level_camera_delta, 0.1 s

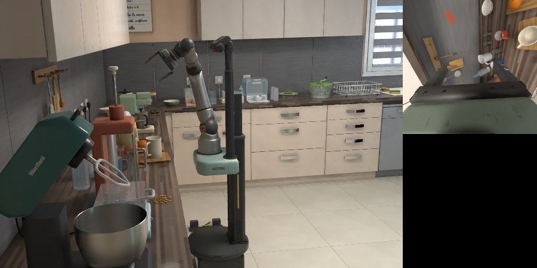R -259 173 2214, -81 57 -11, 57 82 7, 110. Base. Camera 673, -1 23 97, 100 3 0

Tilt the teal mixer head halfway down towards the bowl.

R500500499 B500515500
